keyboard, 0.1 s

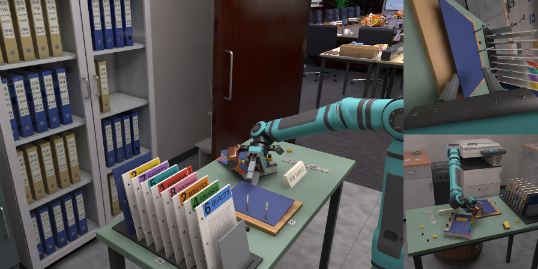R 183 638 1111, -30 50 -82, -32 -86 -41, 54. Base. Camera 695, 0 38 93, 100 0 0

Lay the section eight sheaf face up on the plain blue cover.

> a3 r12 s3 j2 x1
